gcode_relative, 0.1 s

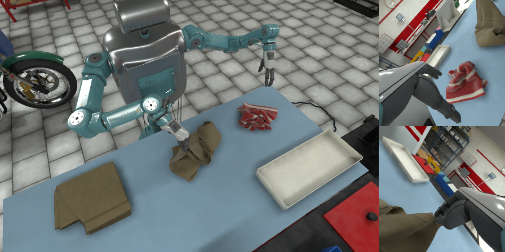R 561 -57 222, 16 6 -99, 93 33 17, 0, tips 12 37 124, 21 48 125, 4 49 125. L 382 514 215, 0 0 -100, -94 34 0, 96, tips 15 12 123, 21 -106 124, 4 -106 125. Base. Camera 964 -230 956, -53 26 -81, 47 88 -2

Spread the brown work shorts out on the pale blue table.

G4 P0
